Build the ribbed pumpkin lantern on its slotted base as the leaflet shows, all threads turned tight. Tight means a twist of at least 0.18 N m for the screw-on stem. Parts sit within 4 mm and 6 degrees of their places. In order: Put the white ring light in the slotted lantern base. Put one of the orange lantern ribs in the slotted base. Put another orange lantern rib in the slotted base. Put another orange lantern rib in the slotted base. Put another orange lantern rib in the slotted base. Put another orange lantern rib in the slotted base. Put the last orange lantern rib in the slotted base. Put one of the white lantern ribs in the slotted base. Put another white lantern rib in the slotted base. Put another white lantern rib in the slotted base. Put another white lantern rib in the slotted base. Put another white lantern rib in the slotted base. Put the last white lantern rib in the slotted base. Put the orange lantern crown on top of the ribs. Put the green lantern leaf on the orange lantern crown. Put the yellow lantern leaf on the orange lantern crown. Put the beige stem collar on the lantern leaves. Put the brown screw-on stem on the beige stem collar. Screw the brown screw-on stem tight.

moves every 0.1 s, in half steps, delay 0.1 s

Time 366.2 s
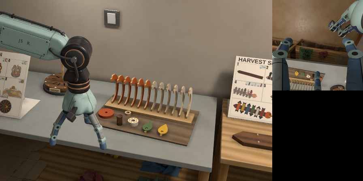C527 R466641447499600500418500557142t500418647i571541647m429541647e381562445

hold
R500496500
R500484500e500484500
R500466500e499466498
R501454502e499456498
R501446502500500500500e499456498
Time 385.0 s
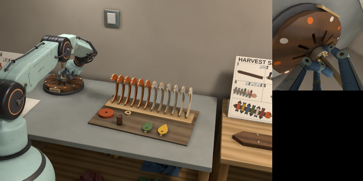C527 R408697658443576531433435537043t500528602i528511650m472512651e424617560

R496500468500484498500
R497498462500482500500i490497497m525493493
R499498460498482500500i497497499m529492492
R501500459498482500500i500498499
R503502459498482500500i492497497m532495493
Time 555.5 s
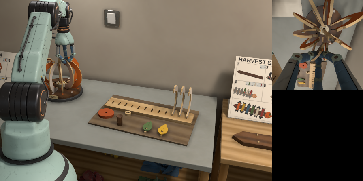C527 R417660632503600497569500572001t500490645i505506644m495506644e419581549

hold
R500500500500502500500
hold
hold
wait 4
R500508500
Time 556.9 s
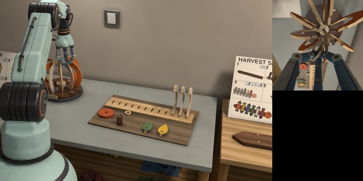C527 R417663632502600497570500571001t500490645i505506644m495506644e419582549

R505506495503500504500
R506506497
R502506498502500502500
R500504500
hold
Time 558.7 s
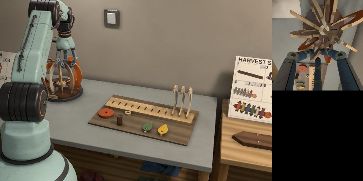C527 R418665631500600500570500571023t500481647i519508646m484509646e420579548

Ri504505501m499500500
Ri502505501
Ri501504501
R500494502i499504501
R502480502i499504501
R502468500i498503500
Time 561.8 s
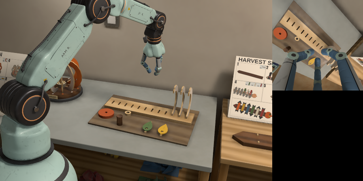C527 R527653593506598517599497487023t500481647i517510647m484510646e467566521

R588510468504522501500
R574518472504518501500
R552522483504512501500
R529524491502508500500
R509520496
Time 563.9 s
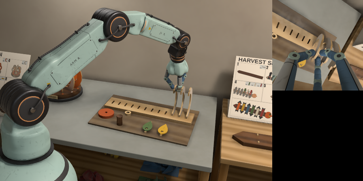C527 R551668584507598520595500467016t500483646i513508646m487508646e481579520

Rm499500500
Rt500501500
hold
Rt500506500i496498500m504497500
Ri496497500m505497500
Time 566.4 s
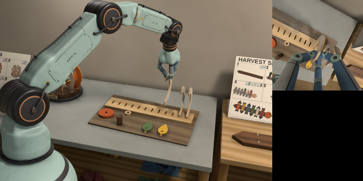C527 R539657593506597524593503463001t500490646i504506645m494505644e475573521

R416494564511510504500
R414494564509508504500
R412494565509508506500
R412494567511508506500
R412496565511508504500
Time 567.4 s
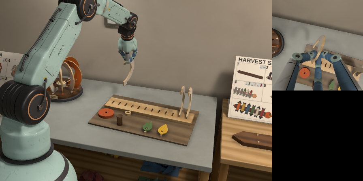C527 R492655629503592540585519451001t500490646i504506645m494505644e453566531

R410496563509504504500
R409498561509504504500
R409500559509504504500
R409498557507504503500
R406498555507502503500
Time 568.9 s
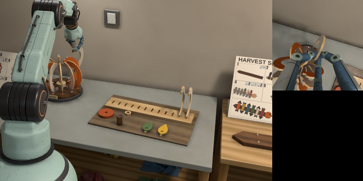C527 R423653659502591541590516460001t500490646i504506645m494505644e423579548

R434508471479470485500
R455514476484476489500
R475520484489486494500
R489516494493494497500
R498510500
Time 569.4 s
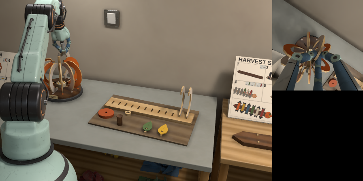C527 R410656653504596528598502479001t500490646i504506645m494505644e415584550

R502508500
R502506500
R500504500
hold
R500502500
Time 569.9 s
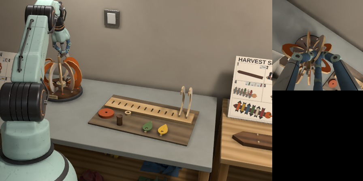C527 R410658654505596527598501479001t500490646i504506645m494505644e415585551

hold
hold
R502504498500498500500
R502508498
R502508498
R502508500
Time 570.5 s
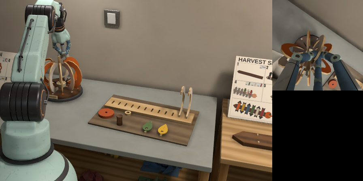C527 R410659653504596527598501480001t500490646i504506645m494505644e415585550

R500504500
hold
hold
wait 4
R500510500
R500518500
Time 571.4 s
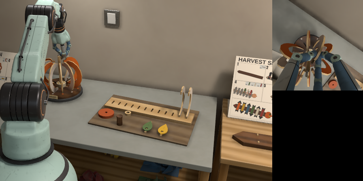C527 R410660653504596527598501480001t500490646i504506645m494505644e415585550

R500518500
R500510502
R501508506498500500500
R501508508494500501500
R503510508494500501500
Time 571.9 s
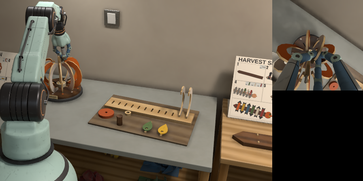C527 R410664654504596527598501480001t500490646i504506645m494505644e415587552

R503508508496500501500
R501510506
R501512504
hold
hold
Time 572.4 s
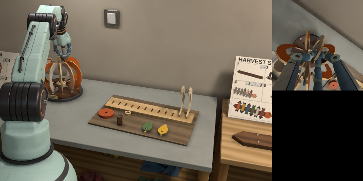C527 R410664654504597523598501480000t500490646i504505645m494505644e415593554

hold
R501504504
R501500504
R500500502
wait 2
R500500502
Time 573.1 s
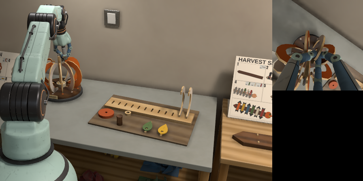C527 R411664655504597523598501480000t500490646i504505645m494505644e415593554

Rt500529480m531480469
hold
Rt500522486i474483477m525484479
Rt500508496i490493494m509494494
Rt500499500i501500500m499500500
Rt500497500i502501500m498502500
Rt500496499i504502499m496502499
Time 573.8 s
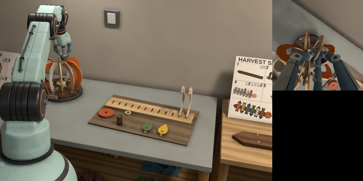C527 R411664655504597524598501480004t500487647i505506646m493506644e415593554

Rt500493499i509504500m492504501
Rt500493500i509503501m489505503
Rt500497501m488505504
Ri504501501m488506504
Ri502500500m488506503
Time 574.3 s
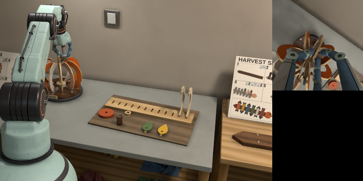C527 R410663655504597524598501480020t500480646i515510646m486508644e415593554

Rm489506503
Rm489507504
hold
Rm490508504
Rm490509504
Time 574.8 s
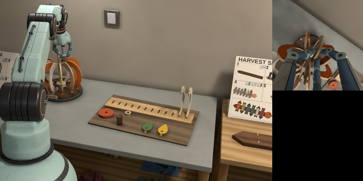C527 R410663655504597524598501480022t500481647i516510646m482508645e415593554

hold
Rm490509504
Rm490510504
R504504499
R504492497m491510504
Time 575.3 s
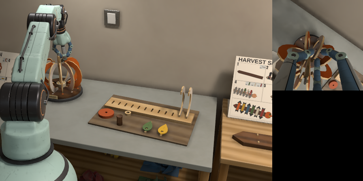C527 R410663655504597524598501480023t500481647i516510646m482509646e415593554

R504478497m491510504
R504466499m492509503
R508462499m496507502
R521466490m500503500
R539474481m508494498
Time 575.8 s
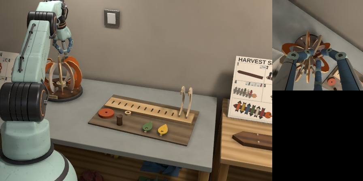C527 R412656655504597524598501480031t500481647i516510646m474519650e415591553

R565482468500502500500m509492497
R586490458m508492497
R593494455500502500500
R595498452
R595500452500502500500
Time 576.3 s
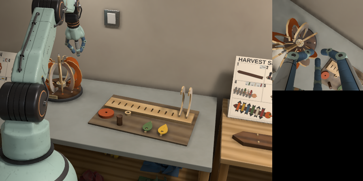C527 R432652645504597524598502478023t500481647i516510646m483510647e424575545

R597500452502502498500
R597500452502504498500
R597502452
R597502452
R593502455500502500500
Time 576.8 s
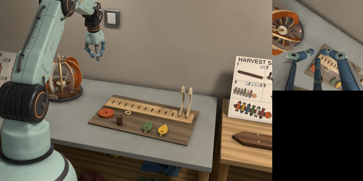C527 R458653631505597525597501476022t500481647i516510646m483510647e435564536

R595500454500504498500
R593500455
R597500452500502498500
R597500452502502500500
R595502452502502500500
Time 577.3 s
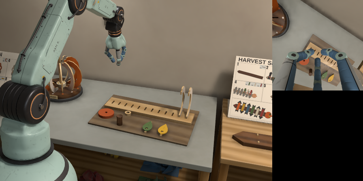C527 R484653619506596526597501474022t500481647i516510646m483510647e446561529

R595500452500504498500
R595500454500504498500
R597500454
R597500452
R597500452502502498500
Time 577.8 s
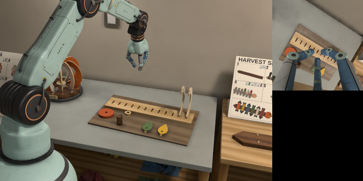C527 R510653606507596526596501472022t500481647i516510646m483510647e457561524

R595500454502504498500
R595500452
R597500452500502500500
R597502452502502500500
R595504452502502498500
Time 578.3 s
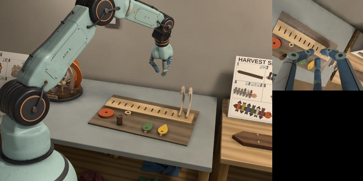C527 R537653593508596527595501470022t500481647i516510646m483510647e469566519

R592508455502504498500
R578516462
R560522471
R539524481
R519524491
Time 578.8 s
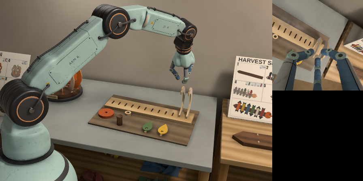C527 R557656582509596528595501468022t500481647i516510646m483510647e482575516

R506516499
R500508500
R500506500
R500504500
hold
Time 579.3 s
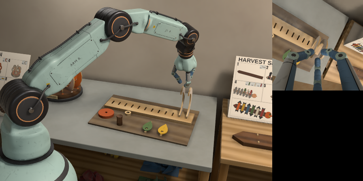C527 R559660582509596528595500468022t500481647i516510646m483510647e484578516

hold
hold
R500514500t500501500i499499500m501499500
R500526502t500506498i494496497m507496497
R500530502t500501500i500499500m501500500
R500530500498502500500t500506498i493496497m507496497
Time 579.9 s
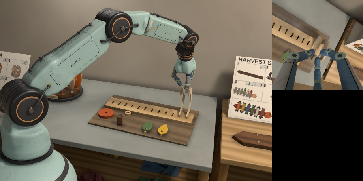C527 R559664582509596528595500468016t500484646i513508645m486508645e484579516

R500526500t500498501i502501502m498501502
R498520500500500500500m498501501
Rt500497501
R500502500
hold
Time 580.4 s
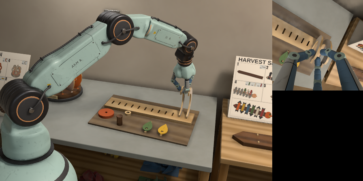C527 R559669582509596527595500467018t500482647i515508647m485508646e485581517

hold
hold
R500502500t500505500i495497500m504498500
hold
Rt500505500i495497499m504498500
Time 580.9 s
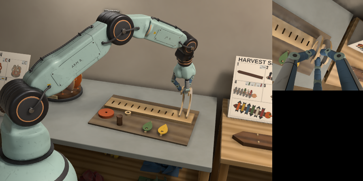C527 R559669582509596527595500467014t500485647i513507647m486508647e485581517

Rt500505500i494497499m504498500
Rt500500499i499499500m504497500
Rm504497500
R500492500t500499499m505496499
R500480500m505496499
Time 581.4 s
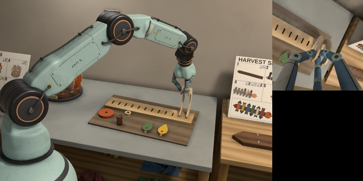C527 R559669582509596527595500467008t500485647i510506647m491506647e485581517

R500470500t500506497i491495495m507495495
R500468500t500519489i477487483m520488484
R500478500t500529481i467481470m530482471
Rt500530479i466480466m533480466
Rt500529480
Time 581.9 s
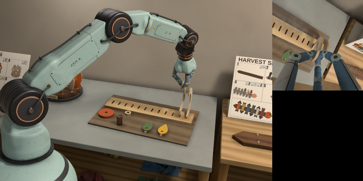C527 R559662582509596527595500467000t500488645i505504645m495504645e484579516

Ri468481467
R498498500
R489484506500500502500
R474470515503500506500
R448462528506500509500
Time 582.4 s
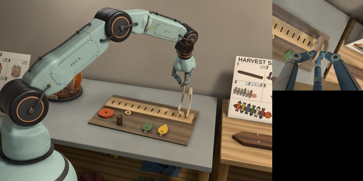C527 R557660583508596528595501467000t500488645i505504645m496504645e484578516

R426460540506498513500
R413460548507498515500
R410464551505498515500
R409466549507498515500
R409466549507500517500
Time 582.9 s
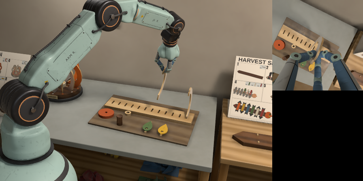C527 R536650595497594533594514469000t500488645i505504645m496504645e475570518

R407466549507498517500
R409468549507498517500
R407470549507498517500
R408470551507498515500
R407472549507498515500
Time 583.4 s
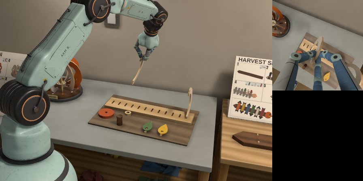C527 R510641608483590539591530471000t500488645i505504645m496504645e465564520

R409472547507498515500
R405472550507496517500
R407474549507496515500
R407474549506496513500
R407476547506496513500
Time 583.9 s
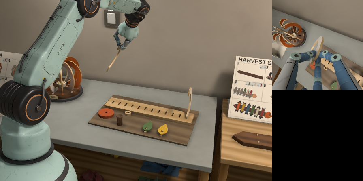C527 R484633622470585543587543475000t500488645i505504645m496504645e457561524

R405476546506494513500
R405478546506494513500
R407480545506494511500
R403484546508492511500
R402486544507490507500
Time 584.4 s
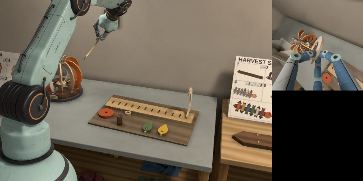C527 R458627635459579546583554483000t500488645i505504645m496504645e448561528

R402488542507490505500
R405494539507488503500
R407498537508486501500
R416506531509484496500
R425510526509482492500
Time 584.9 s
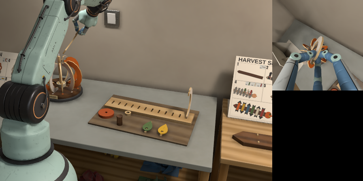C527 R431625646452575546583556496000t500488645i505504645m496504645e440564534

R431514521508480490500
R434522518510476486500
R434532516510468478500
R431544514513460469500
R437554511514454465500
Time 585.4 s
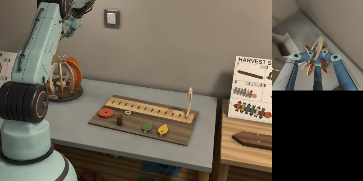C527 R413632651453579540588542522000t500488645i505504645m496504645e432569540

R446560506512452463500
R459558499508454466500
R469556497507456468500
R477552496505462473500
R479552496504466477500
